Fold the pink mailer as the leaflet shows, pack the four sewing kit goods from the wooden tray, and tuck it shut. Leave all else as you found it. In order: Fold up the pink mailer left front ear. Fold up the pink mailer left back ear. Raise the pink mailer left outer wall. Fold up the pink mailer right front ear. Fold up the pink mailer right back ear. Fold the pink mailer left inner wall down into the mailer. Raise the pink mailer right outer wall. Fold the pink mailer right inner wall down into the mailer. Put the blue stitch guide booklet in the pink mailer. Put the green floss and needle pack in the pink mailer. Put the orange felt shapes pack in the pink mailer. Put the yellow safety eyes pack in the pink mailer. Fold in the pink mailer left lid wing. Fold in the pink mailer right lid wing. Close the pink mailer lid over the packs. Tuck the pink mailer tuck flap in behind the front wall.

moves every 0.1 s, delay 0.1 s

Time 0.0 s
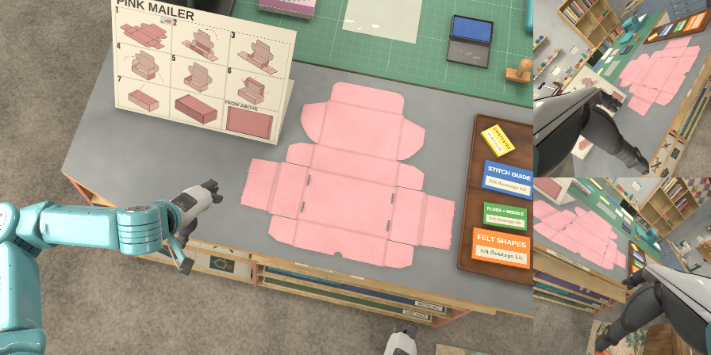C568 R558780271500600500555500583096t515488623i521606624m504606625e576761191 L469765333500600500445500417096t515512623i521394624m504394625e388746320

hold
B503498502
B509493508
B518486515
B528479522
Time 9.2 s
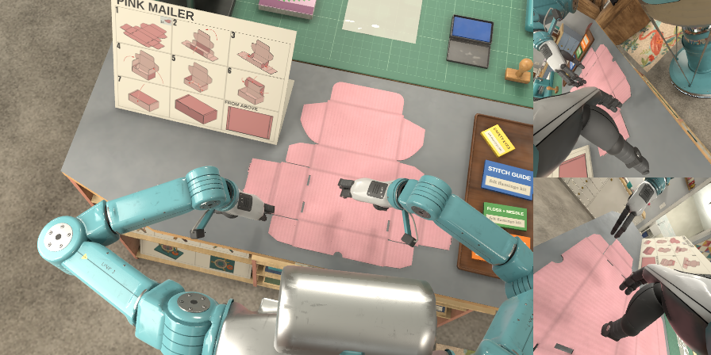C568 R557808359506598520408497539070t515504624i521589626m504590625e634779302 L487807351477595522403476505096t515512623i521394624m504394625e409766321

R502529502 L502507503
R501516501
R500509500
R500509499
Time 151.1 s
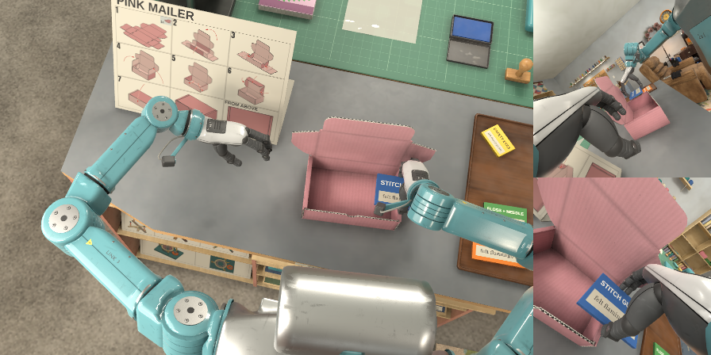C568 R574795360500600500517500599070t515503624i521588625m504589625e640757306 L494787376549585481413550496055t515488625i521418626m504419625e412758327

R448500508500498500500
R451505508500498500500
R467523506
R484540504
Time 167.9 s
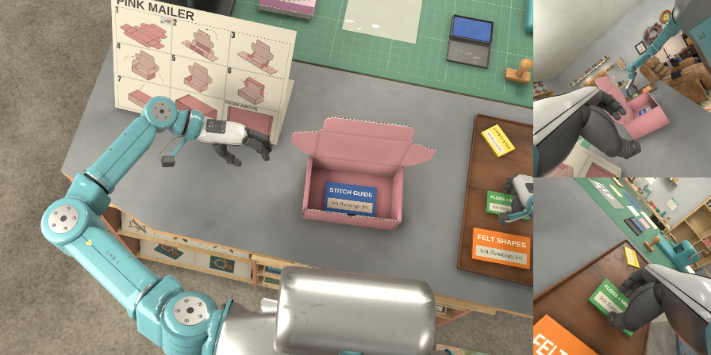C568 R644815359499600495517505598044t515522623i521581625m504581625e660757268 L494787376550585482413550496055t515488625i521418626m504419625e412758327

R501506501t500480501i501505500m501505501
R501506500t500483500m500502500
Rt500497500m500502500
Rt500504500i500504500m500503500
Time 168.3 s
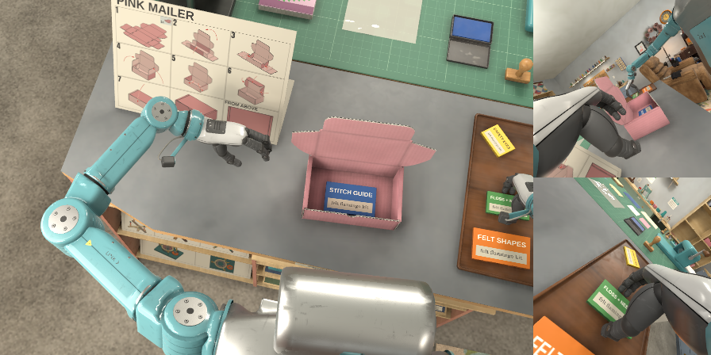C568 R644815360499600495517505598065t515502624i521583625m504583625e660757269 L494787376550585482413550496055t515488625i521418626m504419625e412758327

R500505500t500506500
Ri500505500
R500504500t500499500i500509500m500506501
R500498499500500500500t500497500i500511499m500507500
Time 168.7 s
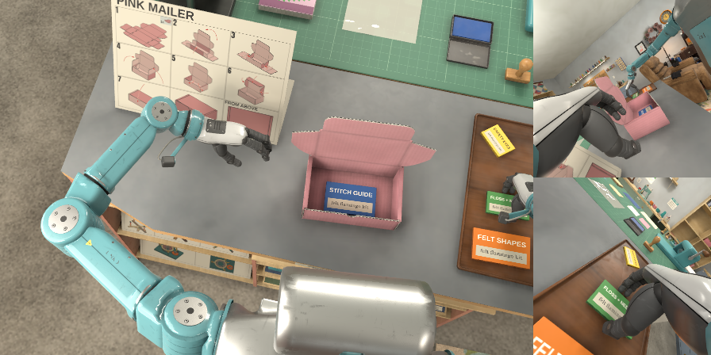C568 R644815360499600495517505598061t515508624i521582625m504585625e660757269 L494787376550585482413550496055t515488625i521418626m504419625e412758327

R500491498501500500500i500512499m500507500
R501481498503500499500i500503500m500504500
R502476499504500499500i500497501m500499500
R502484500m500497500
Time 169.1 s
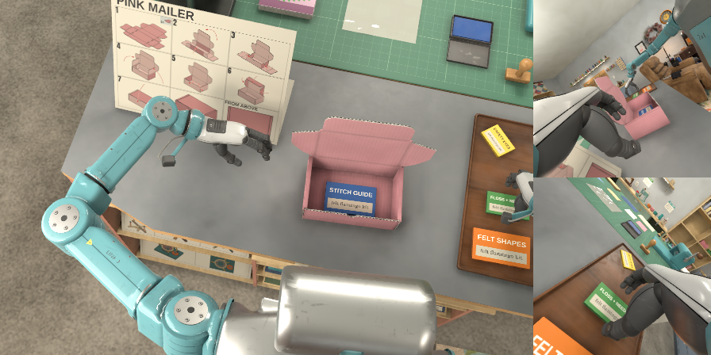C568 R644809359500600499517501599072t515505624i521592625m504592625e661755266 L494787376550585482413550496055t515488625i521418626m504419625e412758327

R501494500
Ri500498500
hold
hold
R500510501500502500500t500497500i500503500m500503500
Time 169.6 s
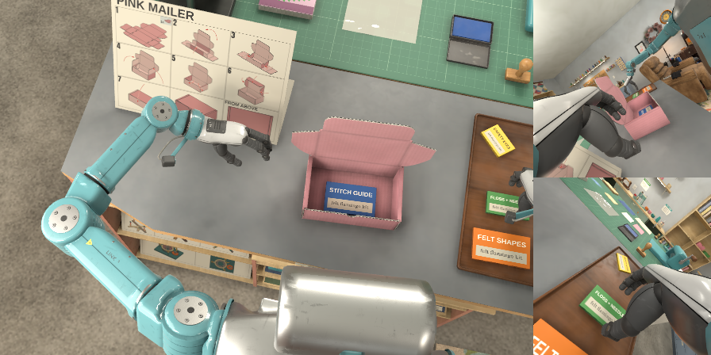C568 R645807359500600500517500599069t515504624i521589625m504589625e661755265 L494787376549585482413550496055t515488625i521418626m504419625e412758327

R500518502500503500500
R500514501
R500506500e500498500
R500508500
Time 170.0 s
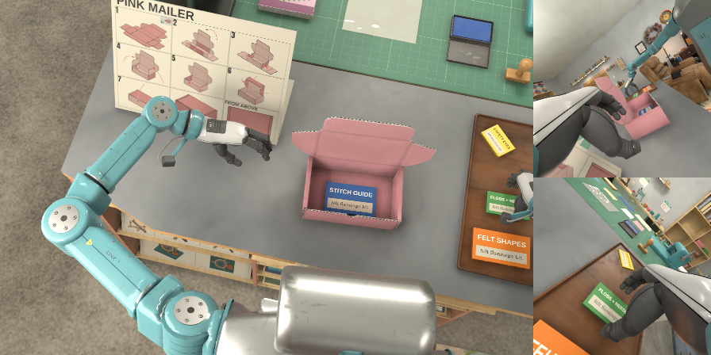C568 R645812360500600499520501598074t515502624i521591625m504592625e660756266 L494787376549585482413550496055t515488625i521418626m504419625e412758327

R500513500
R499512500
R500505500
hold
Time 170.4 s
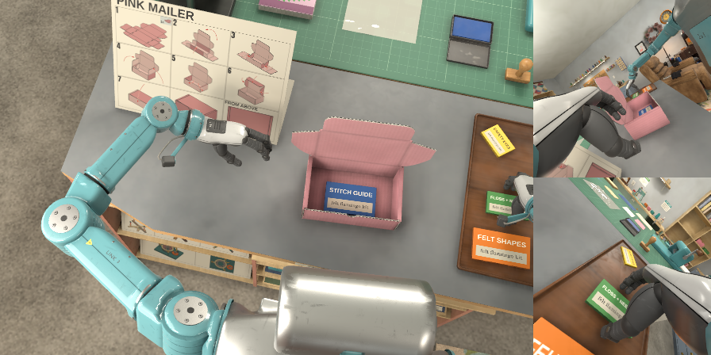C568 R645816360500600500520500598074t515502624i521592625m504591625e660757267 L494787376549585482413550496055t515488625i521418626m504419625e412758327

hold
Rt500504500i500498500m500497501
Rt500510500i500492500m500491500
Rt500513500i500488500m500488500
Rt500512500i500488500m500488500
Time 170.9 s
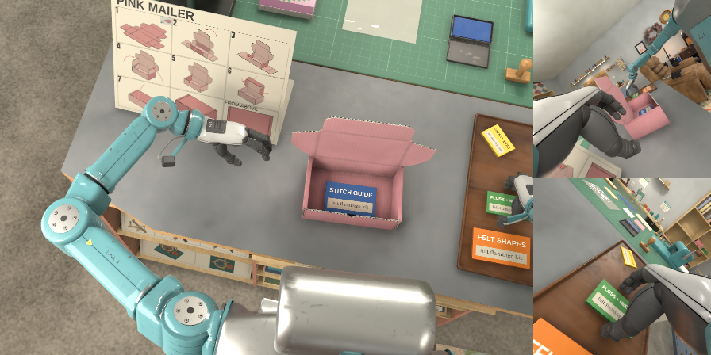C568 R645816360500600500520500598069t515505624i521589625m504590625e660757267 L494787376550585482413550496055t515488625i521418626m504419625e412758327

Rt501500500i500497500m500497500
Rt500504500i500498500
Rt500509499i500496499m500499499
Rt500513499i499493500m500497500
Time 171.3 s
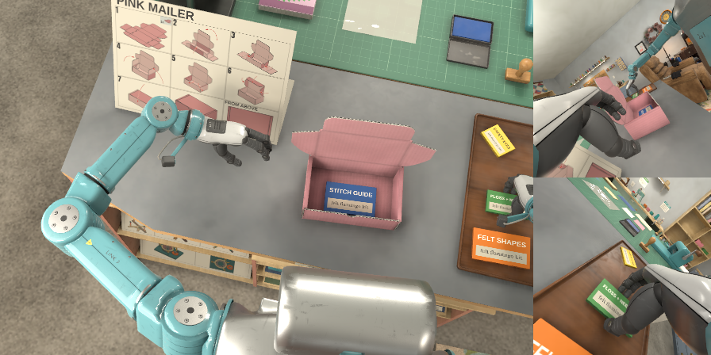C568 R645816360500600500520500598053t515513624i521582625m504581625e660757267 L494787376550585482413550496055t515488625i521418626m504419625e412758327

hold
Rt501512498i500490499m500493499
hold
Ri500490499
Rt501513498
hold
R499490499
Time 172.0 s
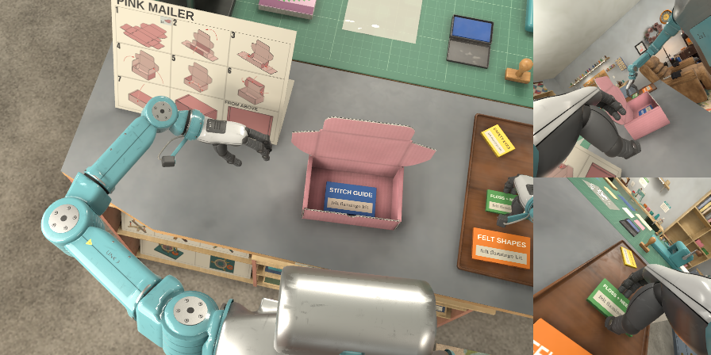C568 R645816360500600500520500598050t515515624i521580625m504580625e660757267 L494787376550585482413550496055t515488625i521418626m504419625e412758327

R497470499
R487459500
R470466498500499500500
R456478497
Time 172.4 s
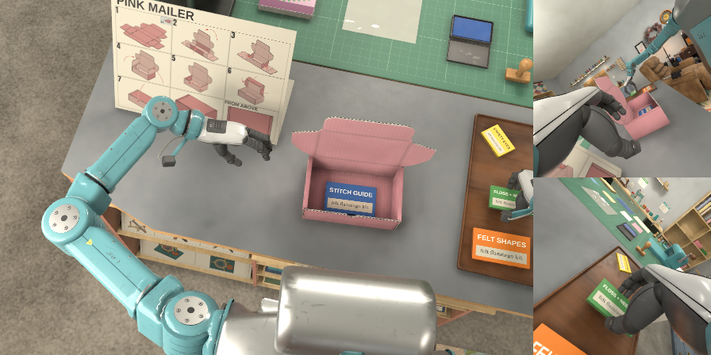C568 R642806360500600500520500598049t515515624i521580625m504580625e661754266 L494787376549585482413550496055t515488625i521418626m504419625e412758327

R450486496500499500500
R448490496e495500521
R447491496500499500500e493500526
R447492497e490502530
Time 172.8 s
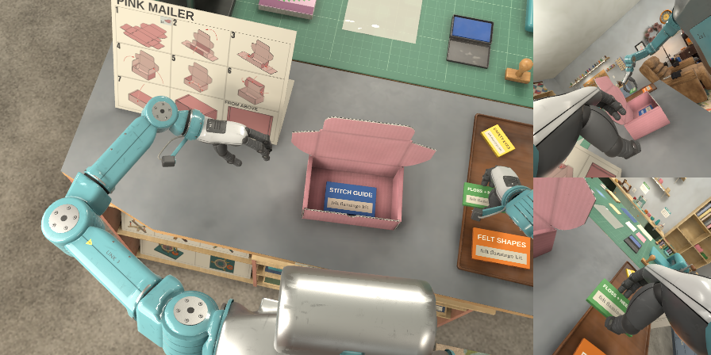C568 R623799358500600500519500598049t515515624i521580625m504580625e659754273 L494787376549585481413550496055t515488625i521418626m504419625e412758327

R447493498500499500500e486504534
R447494500e482503538
R447496503499498501500e478502541
R447497507
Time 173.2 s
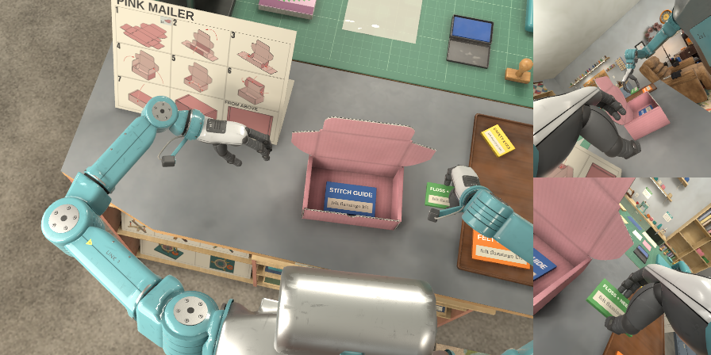C568 R600796357500600500517499598049t515515624i521580625m504580625e653755287 L494787376549585482413550496055t515488625i521418626m504419625e412758327

R447498508500499500500
R447498508500499500500
R447499508500499500500
R447499508500499500500
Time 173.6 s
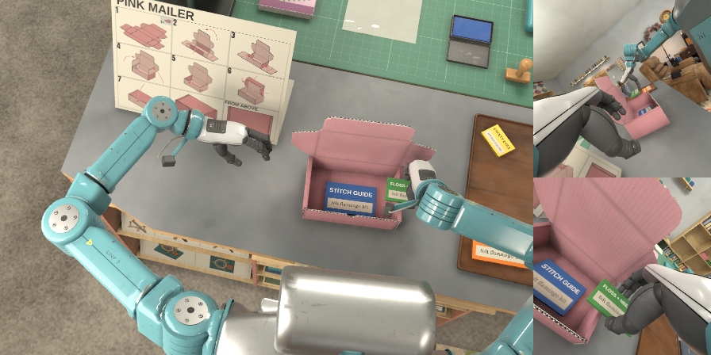C568 R578795360500600500516500599049t515515624i521580625m504580625e640757305 L494787376549585482413550496055t515488625i521418626m504419625e412758327

R447499508e457498532
R454508506501499500500e462502524
R467525505501499500500e473512513
R481538503e485520504
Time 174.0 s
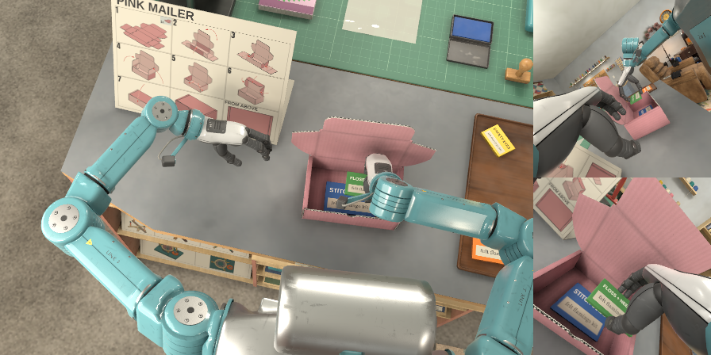C568 R555797364500600500514500599049t515515624i521580625m504580625e620759319 L494787376549585482413550496055t515488625i521418626m504419625e412758327

R492543501e494522497
R498536499
R500524499
R501512500
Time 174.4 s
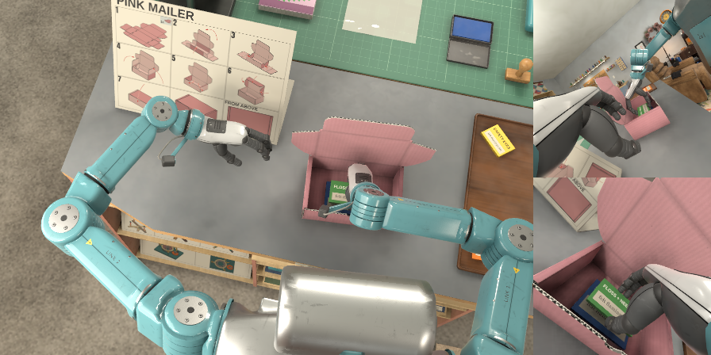C568 R551812364500600500514500599049t515515624i521580625m504580625e619767318 L494787376549585482413550496055t515488625i521418626m504419625e412758327

R501505500
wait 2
Rt501510499i500494499m500496499
Rt500503500i500498500m500499500
Rt500499500i500501500m500501500
Rt500499500i500501500m500501500
Rt500499500i500502500m500502500
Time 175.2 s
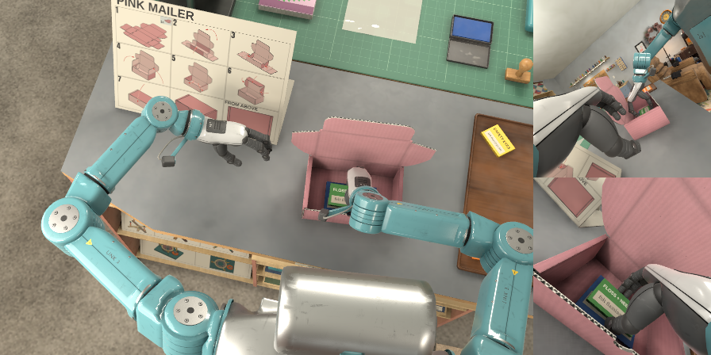C568 R552814364500600500514500599053t515513624i521582625m504581625e619767318 L494787376549585482413550496055t515488625i521418626m504419625e412758327

Rt500498500i500502500m500503500
Rt500493500i500506500m500506500
Rt500486500i500510500m500513500
Rt500483500i500511500m500517500
Rt500491500m500508500
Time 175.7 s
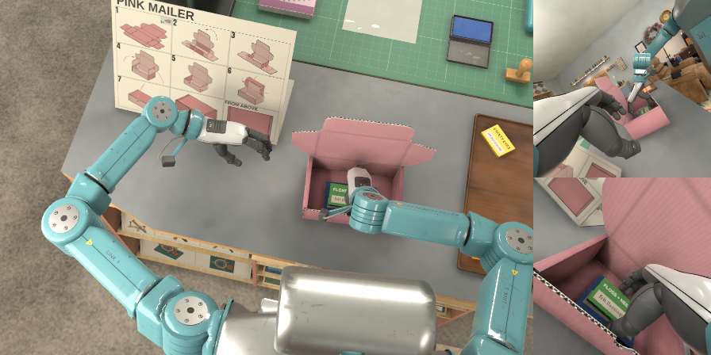C568 R552815364500600500514500599077t515501624i522591626m504594625e619767318 L494787376549585482413550496055t515488625i521418626m504419625e412758327

Rt500498500m500501500
Rm500497500
R500497501
R500481501t500501500
R500464500
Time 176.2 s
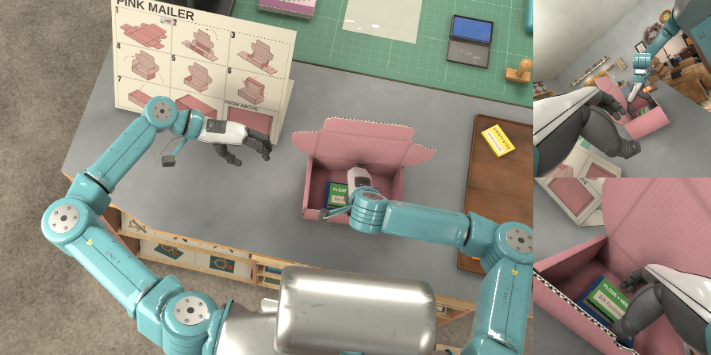C568 R552814364500600500514500599081t515499624i522594625m504595625e619767318 L494787376549585482413550496055t515488625i521418626m504419625e412758327

R503455499e503475506
R509456498
R527471496
R543487494499501500500
